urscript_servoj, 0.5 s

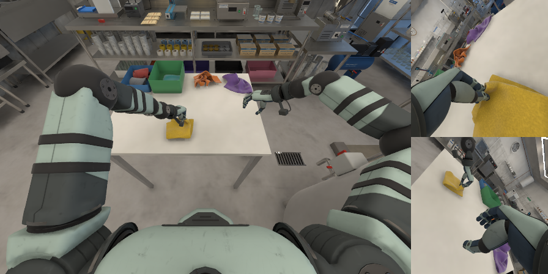R joints 105 53 76 85 42 -26 -102, 579 -209 964, 9 15 -98, 52 84 18, 50, tips 13 8 104, 18 70 105, 3 71 105, -11 71 102. L joints 120 3 6 88 -11 7 -24, 620 120 846, 8 -4 -100, -91 41 -9, 0, tips 12 -31 106, 17 -42 105, 2 -42 108, -11 -38 102. Torso joints 692. Base. Head 0 56. Camera 126 -1 1413, 56 0 -83, 0 -100 0
servoj([1.8381, 0.9239, 1.3250, 1.4832, 0.7383, -0.4559, -1.7837]) # right
rq_move(96) # right
set_thumb([0.013, 0.008, 0.104]) # right
set_index([0.018, 0.070, 0.105]) # right
set_middle([0.003, 0.071, 0.105]) # right
set_ring([-0.011, 0.071, 0.102]) # right
servoj([2.0873, 0.0460, 0.1126, 1.5355, -0.1844, 0.1221, -0.4128]) # left
rq_move(255) # left
set_thumb([0.012, -0.031, 0.106]) # left
set_index([0.017, -0.042, 0.105]) # left
set_middle([0.002, -0.042, 0.108]) # left
set_ring([-0.011, -0.038, 0.102]) # left
set_torso([0.692])
set_base([0.000, 0.000, 0.0000])
set_head([0.0000, 0.9778])

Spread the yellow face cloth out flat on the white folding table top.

servoj([1.8383, 0.9248, 1.3252, 1.4845, 0.7383, -0.4554, -1.7836]) # right
set_thumb([0.013, 0.007, 0.104]) # right
set_index([0.017, 0.071, 0.105]) # right
set_middle([0.004, 0.071, 0.105]) # right
set_ring([-0.010, 0.071, 0.102]) # right
servoj([2.1826, 0.0454, 0.1234, 1.6371, -0.1655, 0.1751, -0.3912]) # left
rq_move(253) # left
set_thumb([0.015, -0.057, 0.097]) # left
set_index([0.017, -0.032, 0.101]) # left
set_middle([0.004, -0.033, 0.102]) # left
set_base([0.000, 0.000, 0.0001])
